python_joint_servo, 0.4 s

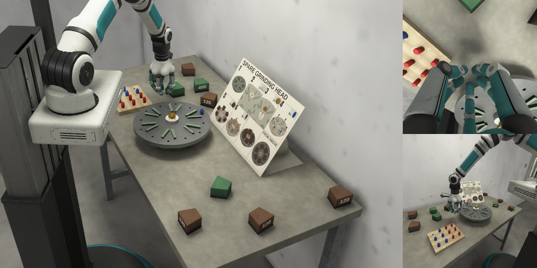R joints -72 57 84 0 39 140, 247 575 104, 0 0 -100, 38 -93 0, 24, tips 0 -20 147, 18 -6 147, 12 16 146, -12 16 147, -19 -6 147. Torso joints 822. Base. Camera 475 -1098 1082, -3 81 -58, 100 5 2
arm.servo_j([-1.257, 0.997, 1.466, -0.007, 0.677, 2.445])
arm.gripper.move(0.024)
arm.move_thumb(0.000, -0.020, 0.147)
arm.move_index(0.018, -0.006, 0.147)
arm.move_middle(0.012, 0.016, 0.146)
arm.move_ring(-0.012, 0.016, 0.147)
arm.move_little(-0.019, -0.006, 0.147)
torso.move(0.822)
base.move(0.000, 0.000, 0.000)

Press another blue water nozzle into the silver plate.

arm.servo_j([-1.425, 1.146, 1.222, 0.000, 0.768, 2.608])
arm.move_thumb(0.000, -0.020, 0.146)
arm.move_middle(0.012, 0.017, 0.146)
arm.move_ring(-0.012, 0.017, 0.146)
arm.move_little(-0.018, -0.006, 0.146)
